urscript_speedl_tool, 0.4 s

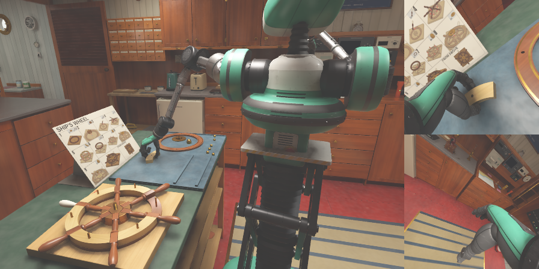R 549 86 1368, 0 100 0, 43 0 91, 96, tips 15 -12 123, 21 106 124, 4 106 125, -13 107 122, -28 104 102. L -280 532 1164, 0 100 0, 97 0 -23, 42, tips 15 -18 124, 24 -75 125, 7 -76 125, -10 -40 66, -22 -39 60. Base. Camera 558, -1 34 94, 100 2 0

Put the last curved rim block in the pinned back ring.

speedl(in_tool([0.000, 0.000, 0.000, 0.00, 0.00, 0.00]), a=5) # right
rq_move(0) # right
set_thumb([0.000, 0.000, 0.000]) # right
set_index([0.000, 0.000, 0.000]) # right
set_middle([0.000, 0.000, 0.000]) # right
set_ring([0.000, 0.000, 0.000]) # right
set_little([0.000, 0.000, 0.000]) # right
speedl(in_tool([0.000, 0.000, 0.000, 0.00, 0.00, 0.00]), a=5) # left
rq_move(210) # left
set_thumb([0.000, -0.014, 0.000]) # left
set_index([0.000, 0.013, 0.000]) # left
set_middle([-0.001, 0.018, 0.000]) # left
set_ring([0.000, 0.000, 0.000]) # left
set_little([0.000, 0.000, 0.000]) # left
set_base([0.000, 0.000, 0.000])
